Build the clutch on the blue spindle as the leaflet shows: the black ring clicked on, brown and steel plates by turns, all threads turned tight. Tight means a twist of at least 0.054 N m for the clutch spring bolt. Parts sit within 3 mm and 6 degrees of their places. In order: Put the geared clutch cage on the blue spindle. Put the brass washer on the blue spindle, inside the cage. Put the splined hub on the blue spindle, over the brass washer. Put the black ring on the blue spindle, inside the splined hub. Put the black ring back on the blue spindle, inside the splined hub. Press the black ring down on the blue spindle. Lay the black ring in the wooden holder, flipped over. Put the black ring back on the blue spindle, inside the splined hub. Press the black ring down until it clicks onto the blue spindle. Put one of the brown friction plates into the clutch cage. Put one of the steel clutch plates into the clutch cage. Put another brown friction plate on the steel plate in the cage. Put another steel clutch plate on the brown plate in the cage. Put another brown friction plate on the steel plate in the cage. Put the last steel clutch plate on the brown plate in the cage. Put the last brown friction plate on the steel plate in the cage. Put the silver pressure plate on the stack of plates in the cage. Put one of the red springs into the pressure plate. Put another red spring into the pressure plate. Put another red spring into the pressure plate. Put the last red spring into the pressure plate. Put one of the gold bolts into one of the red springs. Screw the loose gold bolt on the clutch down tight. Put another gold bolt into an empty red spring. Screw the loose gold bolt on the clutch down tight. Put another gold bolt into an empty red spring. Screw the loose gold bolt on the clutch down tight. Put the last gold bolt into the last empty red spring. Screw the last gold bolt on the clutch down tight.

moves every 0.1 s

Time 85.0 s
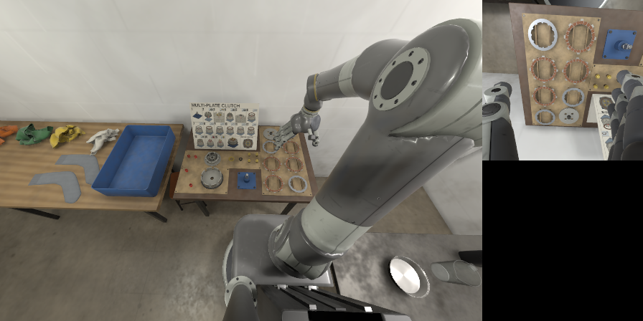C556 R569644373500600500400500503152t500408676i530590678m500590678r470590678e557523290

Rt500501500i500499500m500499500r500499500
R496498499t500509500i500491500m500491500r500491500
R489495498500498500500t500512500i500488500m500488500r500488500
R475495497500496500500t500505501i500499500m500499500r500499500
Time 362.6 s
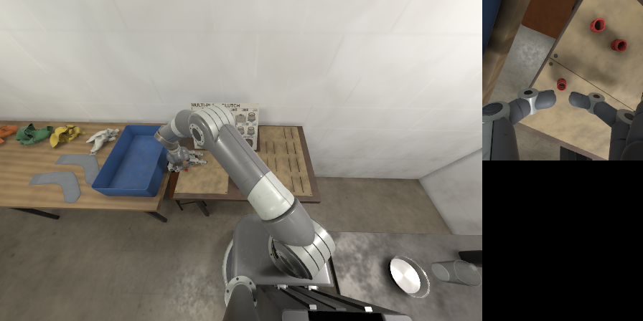C556 R421705375500600500588500547017t500479658i530623658m500519660r470620661e485576331

hold
Rr500504496
R501505501r500503497
R500511502
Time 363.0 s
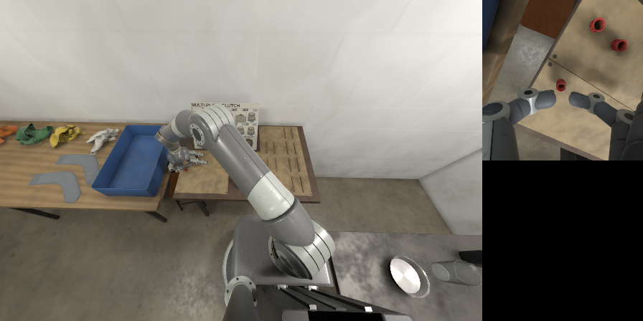C556 R421707376500600500588500547017t500479658i530623658m500519660r470620661e485577331

R500513501
R499512501r500503497
R500508500
R500505500r500503497
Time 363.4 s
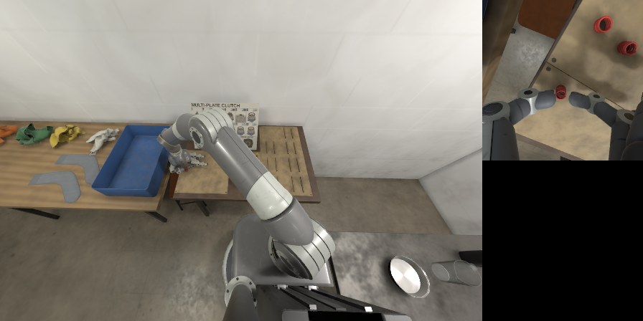C556 R421711376500600500588500547017t500479658i530623658m500519660r470618663e484581332

Rr500506494
hold
hold
Rt500505500m500495500
hold
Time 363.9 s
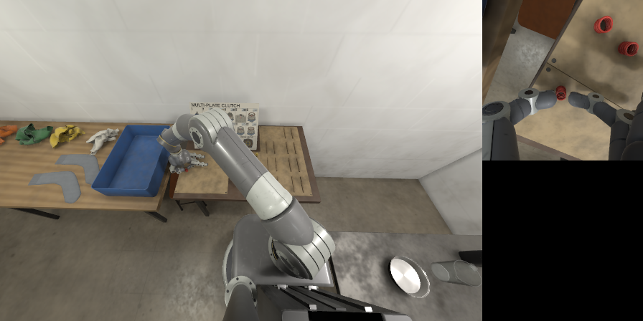C556 R421712376500600500588500547013t500481658i530623658m500517660r470619662e484581332

Rm500495500
Rt500504500m500495500
Rt500500499i500501499m500498499
Rt500501498i500498502m500495497r500502498
R501497500i500494505r500498501
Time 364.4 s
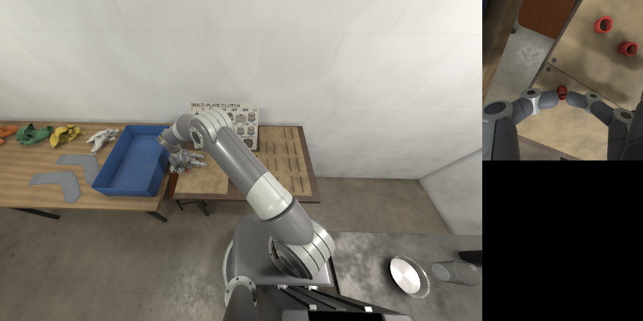C556 R421712376500600500588500547010t500482658i530622659m500515660r470618662e484581332

R501489500t500503498i500492506m500494497r500496503
R506477499t500504499i500493506r500497502
R515464498500499500500i500496503r500499501
R528454497500498500500e528457494
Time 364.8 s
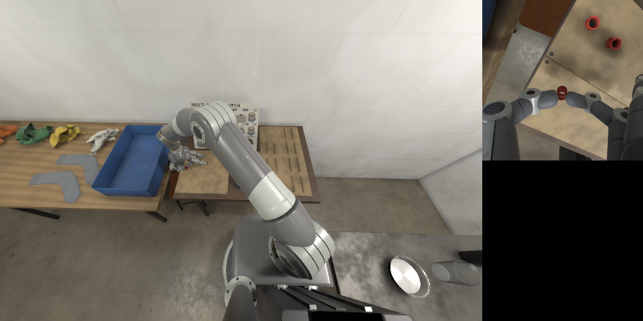C556 R424702376500600500588500548010t500482658i530612667m500514660r470609669e488572330

R541451494500497500500
R552456493500496500500i500498501r500501499
R559465492499496500500
R562477492499495499500i500497502
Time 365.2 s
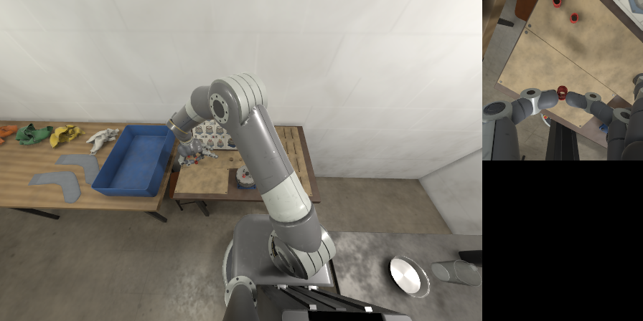C556 R445683373499600501585500552009t500482658i530610669m500514660r470611668e505551325

R564489492499493499500i500496503r500497502
R564497492499493499500
R563500492499493499500i500498501r500496502e536482494
R562501492499494499500i500502498m500495498r500498501
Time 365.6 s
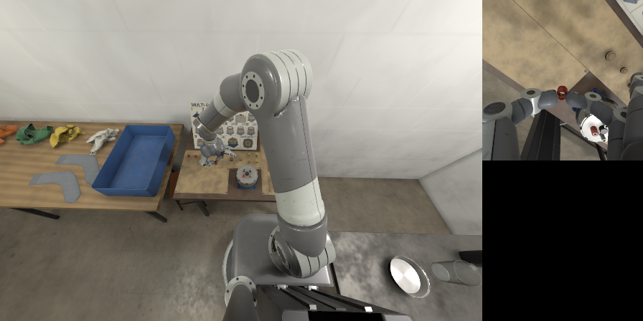C556 R474680369499600501579500561009t500482658i530607671m500514660r470608670e522540320

R562501492499495499500i500502498r500498501
R559500492500495500500i500499501r500496502
R555500493500496500500i500495503
R546501494499497499500i500496502
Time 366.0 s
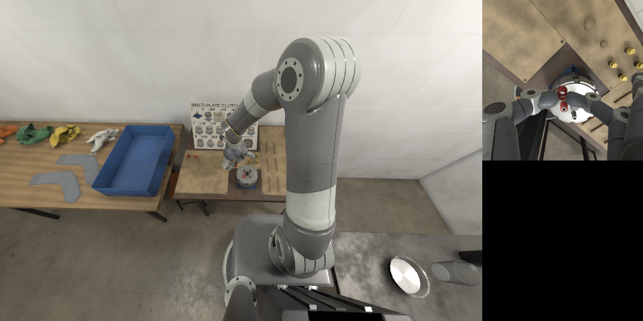C556 R500681366499600501575500567009t500482658i530607671m500515660r470604672e535534315

R532502496i500500499r500497502
R518505498i500499500r500497501
R508509499i500496502
R502509500
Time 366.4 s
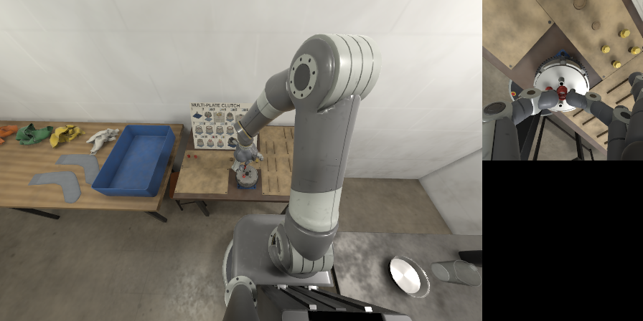C556 R509683364499600500574500568009t500482658i530603672m500515661r470600674e539533315

hold
hold
hold
hold
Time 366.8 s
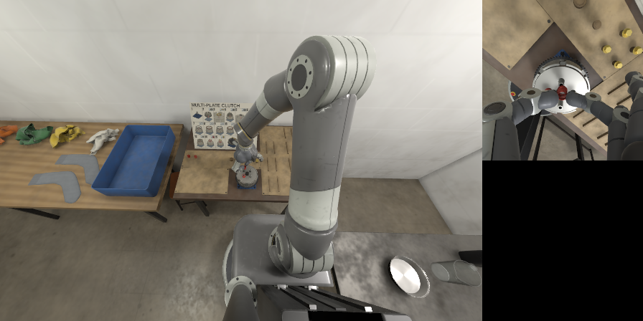C556 R509684364500600500574500568009t500482658i530600674m500515661r470600673e538534316

R499506500
R498511500500499500500
R498513500
R499512500
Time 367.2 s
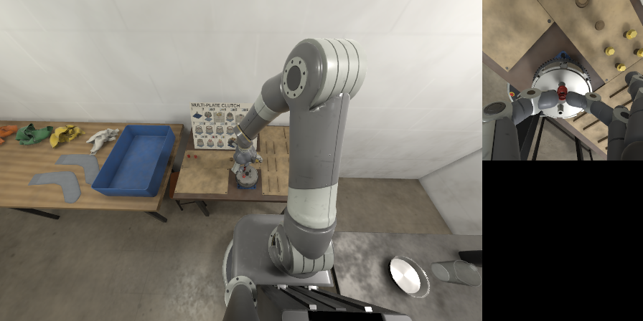C556 R509688364500600500573500568009t500482658i530600674m500515661r470600673e537536319

R500510500
R500507500
R500504500
R500502500
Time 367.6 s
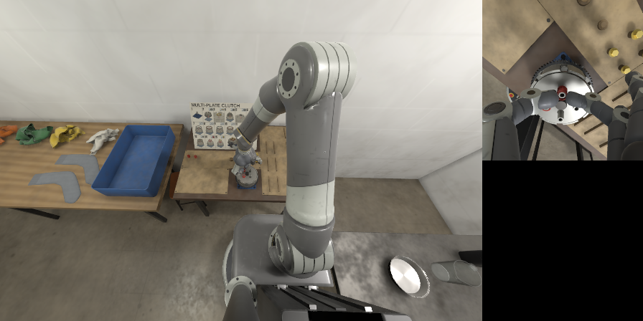C556 R509691364500600500573500568009t500482658i530600674m500515661r470600673e536538321

hold
hold
Rt500503498m500496498
R500499500t500501499m500499499
R500498500t500499500m500501500
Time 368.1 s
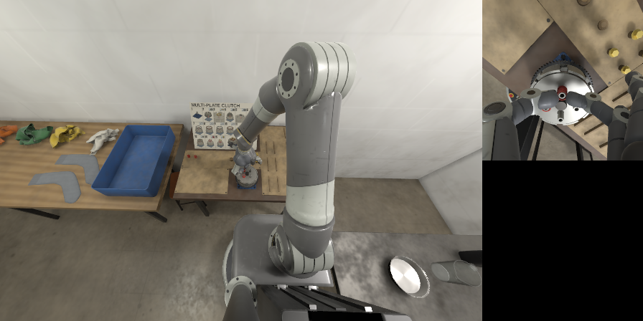C556 R509691364500600500573500568010t500482658i530600674m500515661r470600673e536538321

R501497500t500497500m500502500
R501493500t500496500m500504500
R499489500t500497500i500510494m500504500r500510494
R494488502500501500500i500516490r500517490
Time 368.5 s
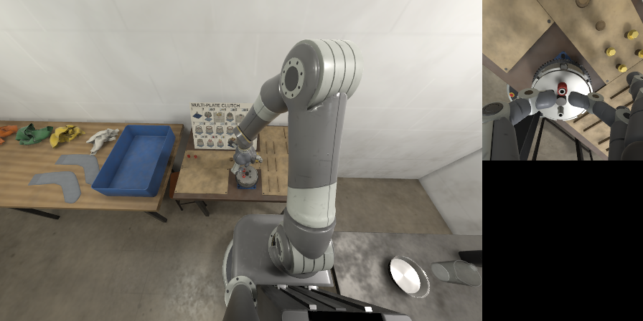C556 R508688365500600500573500568017t500479658i530605671m500519660r470605671e537536319

R488489505500502500500i500516489r500519488
R477493511500503500500i500514490r500514490e493504504
R465498517500504500500i500510492r500508493e486510511
R454501522500506500500r500505496e478515515
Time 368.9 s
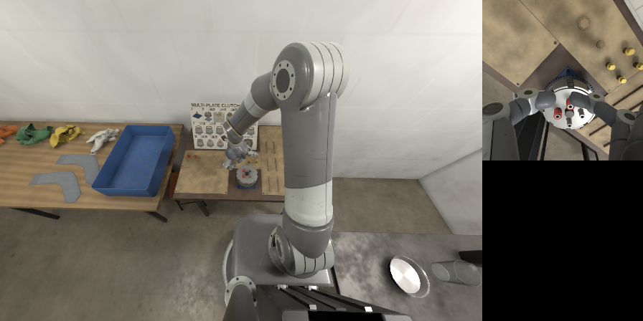C556 R496685370500600500577500564018t500478658i530622659m500519661r470622659e533537321

R447501525500507500500i500503497r500503497
R444500526500509500500
R444499526501511500500
R444500526501511500500r500505496
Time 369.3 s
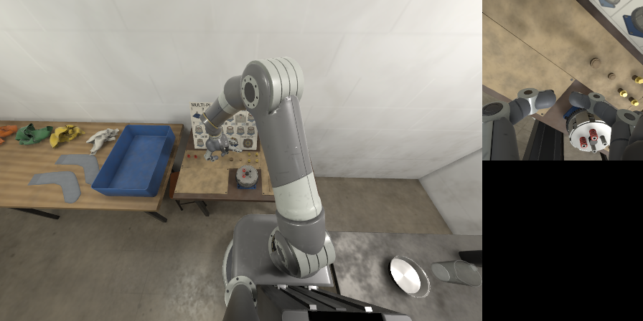C556 R471685382501600500586500552018t500478658i530624657m500519661r470620661e519546327

R443500526501511501500r500505496
R444502527501511501500
R445506527501509501500
R448516525501507501500e469543516
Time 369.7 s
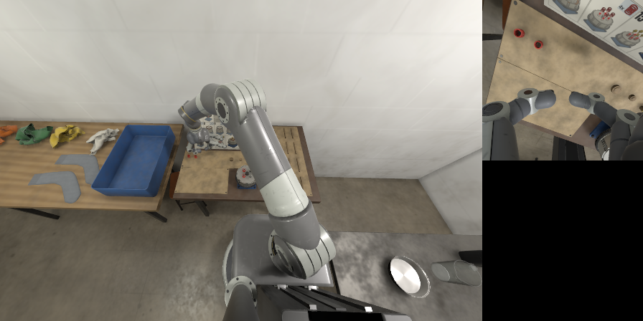C556 R447687394500600500593500538018t500478658i530624657m500519661r470624657e504561333

R452526522501506501500
R464534518501505501500
R475537512501503501500
R487529507
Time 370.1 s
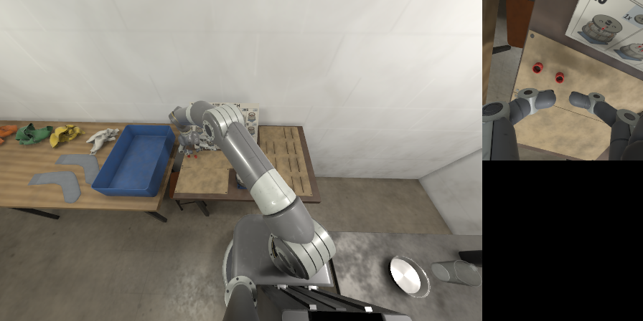C556 R432702400500600499595500532018t500478658i530624657m500519661r470625657e492582339

R496517503
R501507501501500501500
hold
hold
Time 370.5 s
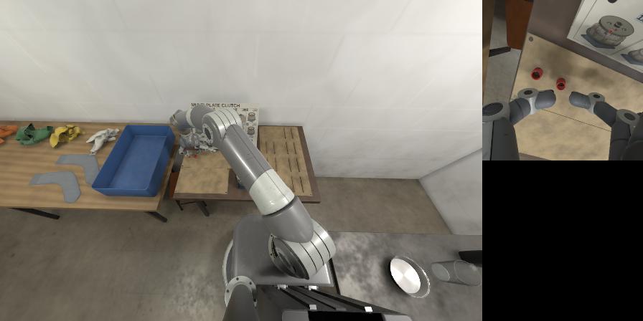C556 R432705401500600500595500532018t500478658i530624657m500519661r470625657e491586339

R500499501
hold
R500501500
R500506500
R500510501
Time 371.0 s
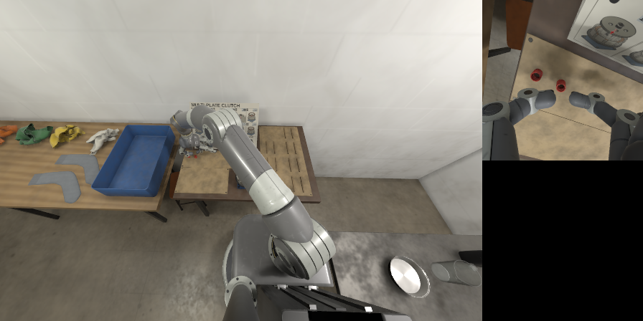C556 R431707401500600500595500532018t500478658i530624657m500519661r470625657e491587340

R500512502
R500513501
R500509500
R500504500
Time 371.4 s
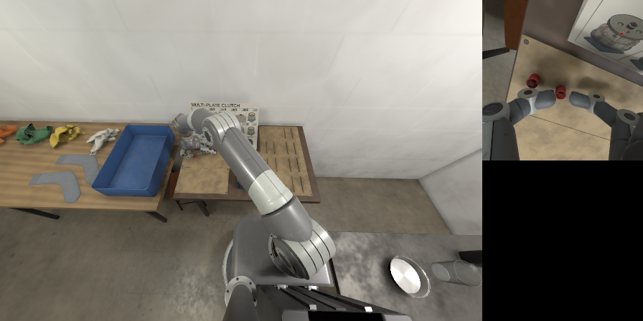C556 R431711402500600500595500532018t500478658i530624657m500519661r470625657e490591340

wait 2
R500500500
hold
Rt500504500m500495500
Rt500505500
Rt500505500m500494500
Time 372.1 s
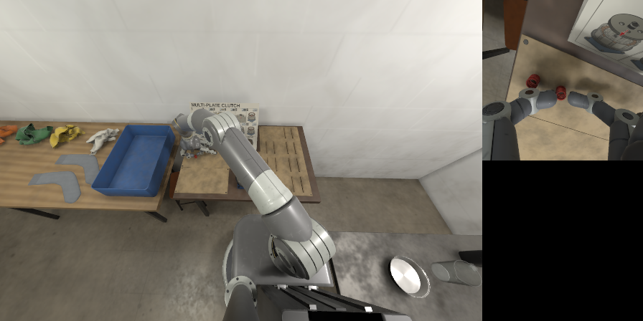C556 R431712402500600500595500532012t500481658i530624657m500516661r470625657e490591340

Rt500504500m500494500
Rt500499499m500498499
Rt500501498i500497503m500496497r500498501
R500500500t500502497i500493505m500495496r500494505
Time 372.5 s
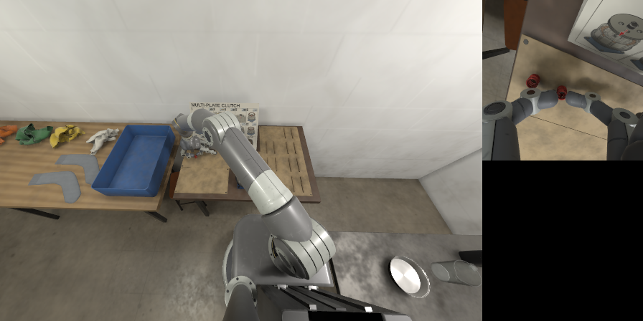C556 R431711402500600500595500532010t500481658i530624657m500514661r470624658e490591340

R500493500t500504498i500493506m500494497r500493506
R502483499i500492506r500492506
R509470496500499500500i500492506m500495498r500492506
R517459491i500492505r500492506
